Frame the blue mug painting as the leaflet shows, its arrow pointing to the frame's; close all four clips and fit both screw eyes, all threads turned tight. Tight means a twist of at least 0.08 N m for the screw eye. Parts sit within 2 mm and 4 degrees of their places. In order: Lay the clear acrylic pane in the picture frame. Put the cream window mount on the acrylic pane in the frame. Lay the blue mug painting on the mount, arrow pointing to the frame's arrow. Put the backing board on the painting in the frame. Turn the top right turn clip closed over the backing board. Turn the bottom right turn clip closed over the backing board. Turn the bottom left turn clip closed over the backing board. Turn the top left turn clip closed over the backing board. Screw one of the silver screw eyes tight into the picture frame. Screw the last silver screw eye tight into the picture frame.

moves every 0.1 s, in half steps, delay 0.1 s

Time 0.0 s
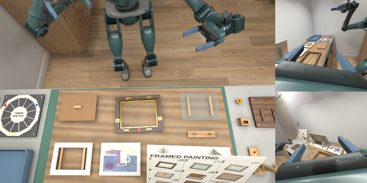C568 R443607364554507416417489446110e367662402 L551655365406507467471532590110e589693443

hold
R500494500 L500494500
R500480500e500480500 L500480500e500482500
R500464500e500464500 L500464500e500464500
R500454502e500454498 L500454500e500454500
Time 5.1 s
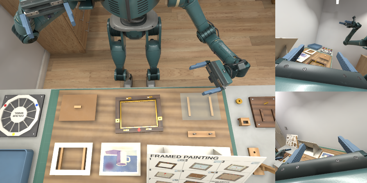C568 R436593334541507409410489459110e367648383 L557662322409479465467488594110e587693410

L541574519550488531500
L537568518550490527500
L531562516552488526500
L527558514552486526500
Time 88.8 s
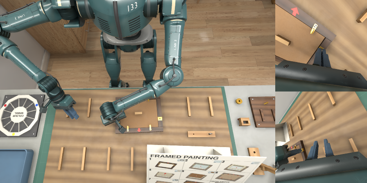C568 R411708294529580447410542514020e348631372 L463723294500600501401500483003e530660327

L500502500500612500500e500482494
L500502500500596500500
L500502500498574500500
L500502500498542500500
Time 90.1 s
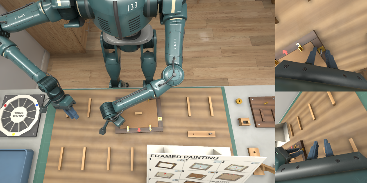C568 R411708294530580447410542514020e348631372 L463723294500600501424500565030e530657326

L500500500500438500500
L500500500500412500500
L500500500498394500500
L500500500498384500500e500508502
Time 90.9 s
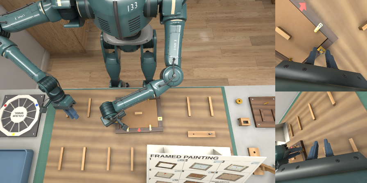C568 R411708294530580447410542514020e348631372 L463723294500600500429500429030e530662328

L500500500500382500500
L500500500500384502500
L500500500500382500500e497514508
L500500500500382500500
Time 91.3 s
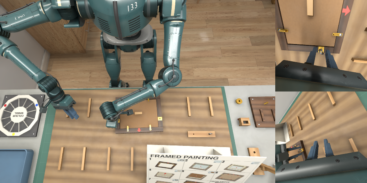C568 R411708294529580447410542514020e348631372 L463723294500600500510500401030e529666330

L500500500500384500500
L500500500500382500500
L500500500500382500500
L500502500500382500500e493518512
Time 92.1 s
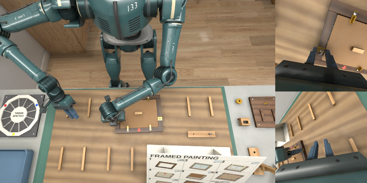C568 R411708294530580447410542514020e348631372 L463723294500600500596500529030e525675336

L500500500500382502500e489518515
L500500500500384500500
L500500500500382500500
L500502500500384500500
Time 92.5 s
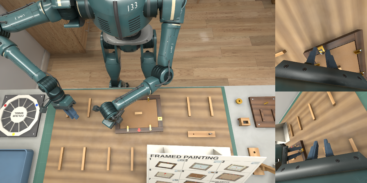C568 R411708294529580447410542514020e348631372 L463723294500600501538499592030e521679340

L500500500500388500500e481516517
L500500500500402500500
L500500500500424500470
L500500500498458500500
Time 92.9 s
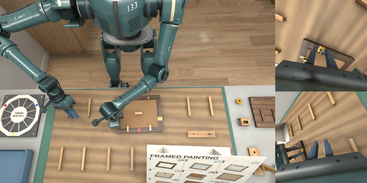C568 R411708294530580447410542514020e348631372 L463723294500600501468499595030e517682343

hold
hold
hold
hold
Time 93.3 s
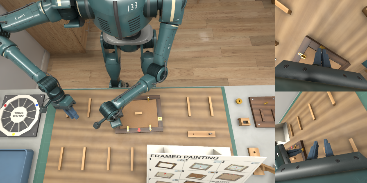C568 R411708294530580447410542514020e348631372 L463723294500600500462500592004e517683344

hold
hold
L500502500500530500500
L500502500500562500500
L500504500500588498500
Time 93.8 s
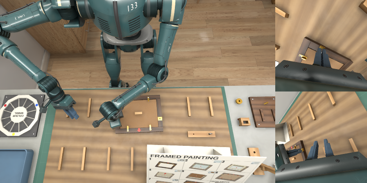C568 R411708294529580447410542514020e348631372 L463723294500600500484500599003e518682343

L500504500500606498500e522480477
L500504500500614498500
L500504500500616498500
L500504500500618498500
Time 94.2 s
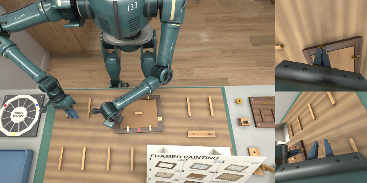C568 R411708294529580447410542514020e348631372 L463723294500600501561500579003e523678338

L500504500500618498500
L500504500498616498500e515476481
L500504500498618500500
L500504500500618500500
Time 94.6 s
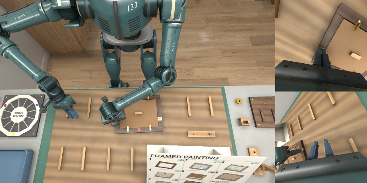C568 R411708294529580447410542514020e348631372 L463723294500600501600500503003e526673335

L500504500500618498500
L500504500498618500500
L500504500500618500500
L500504500500616500500
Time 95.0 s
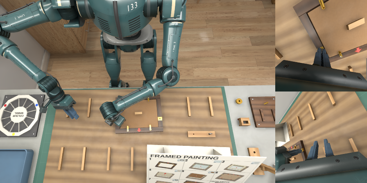C568 R411708294529580447410542514020e348631372 L463723294500600501565501424003e528669332

L500504500500616500500
L500504500500618500500e507476486
L500504500500618500500
L500504500500618500500
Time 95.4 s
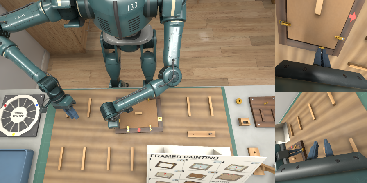C568 R411708294529580447410542514020e348631372 L463723294500600501483501401003e529664329

L500504500500618500500
L500504500498616500500
L500504500500618500500
L500504500500618500500
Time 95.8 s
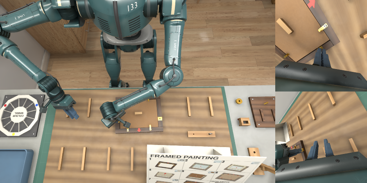C568 R411708294529580447410542514020e348631372 L463723294500600501413500450003e530661328

L500504500498616500500
L500504500500618500500e501482492
L500504500500616498500
L500504500498598500500
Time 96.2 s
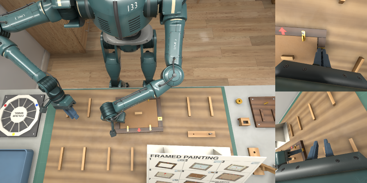C568 R411708294529580447410542514020e348631372 L463723294500600501406500534003e530658326

L500504500500576500500
L500502500500542500500
L500502500500514500527
hold
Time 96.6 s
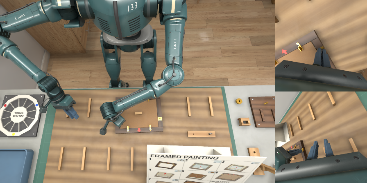C568 R411708294530580447410542514020e348631372 L464723294500600501424500565008e530657326

L498500502
hold
hold
hold
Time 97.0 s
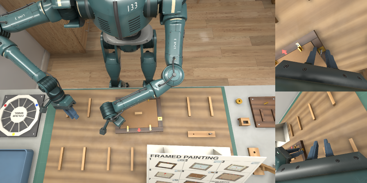C568 R411708294529580447410542514020e348631372 L463723294500600501424500565030e530657326

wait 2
L500500500498472500500
L500500500498440500500
L500500500500410500500
L500500500500392500500e498508504
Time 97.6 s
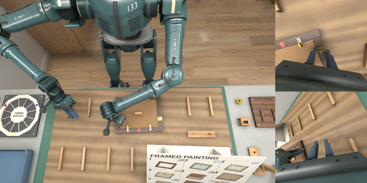C568 R411708294529580447410542514020e348631372 L463723294500600500404500530030e530659327

L500500498500384500500
L500500500500384500500
L500500500500384500500
L500500500500384500500
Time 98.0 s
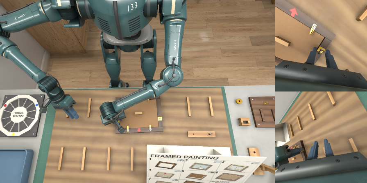C568 R411708294529580447410542514020e348631372 L463723294500600500416500446030e530661328

L500500500500382500500e500512506
L500500500500382500500
L500500500500384500500
L500500500500382500500
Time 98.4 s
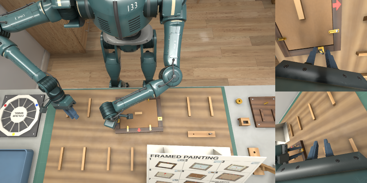C568 R411708294530580447410542514020e348631372 L463723294500600501488501401030e529665330

L500500500498384500500
L500500500498382500500e497514508
L500500500500382502500
L500500500500382502500
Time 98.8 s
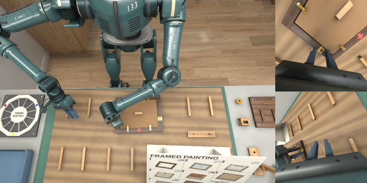C568 R411708294530580447410542514020e348631372 L463723294500600500569500428030e528668332

L500500500500382500500
L500500500500382500500
L500502500500382500500
L500500500500384500500
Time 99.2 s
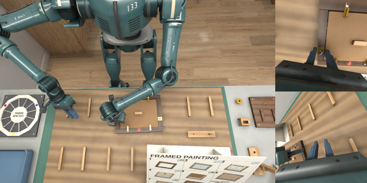C568 R411708294529580447410542514020e348631372 L463723294500600500600500508030e526674335

L500500500500384500500e489516513
L500500500500384500500
L500500500500382502500
L500500500500384500500
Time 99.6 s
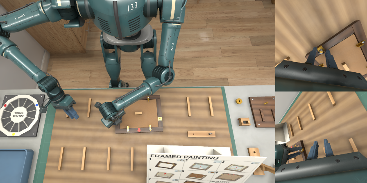C568 R411708294529580447410542514020e348631372 L463723294500600501558500581030e523678338

L500500500500382500500
L500500500498386500500e483516517
L500500500498402500500
L500500500500424500470
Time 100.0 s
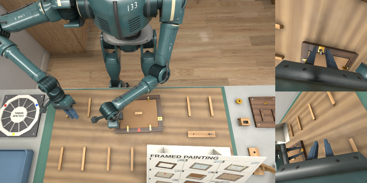C568 R411708294529580447410542514020e348631372 L463723294500600500479500598030e519681342

L500502500500458500500
hold
hold
hold
